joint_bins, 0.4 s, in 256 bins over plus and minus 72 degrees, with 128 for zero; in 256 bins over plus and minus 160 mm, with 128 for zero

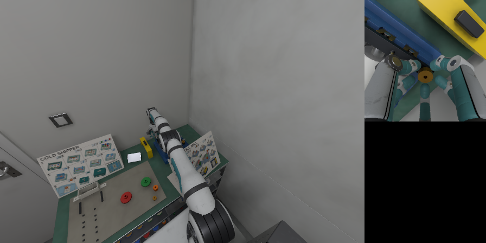R joints 8 76 28 0 76 9, 808 -107 145, 0 0 -100, 95 -30 0, 35, tips 0 -26 146, 25 -8 146, 15 20 146, -16 21 146, -25 -8 147. Torso joints 745. Base. Camera 17 138 906, 67 -44 -60, -55 -83 0

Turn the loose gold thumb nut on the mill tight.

128 127 130 128 127 47 57 128 128 128 128 128 128 128 128 128 128 128 128 128 128 128 128 128 128 128
